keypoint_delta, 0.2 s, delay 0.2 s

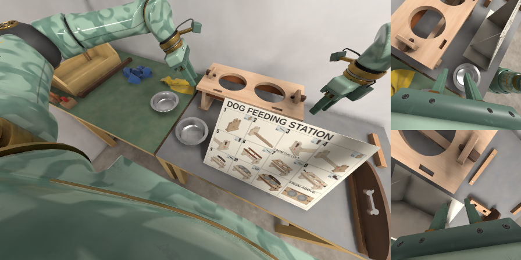R 427 337 301, -1 100 -2, 93 1 36, 40. L -9 310 424, 47 88 -7, -10 -2 -99, 38. Base. Camera 573, 0 84 54, 100 0 0

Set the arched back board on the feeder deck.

R569522451494498498501500470 L501500500 B500500500
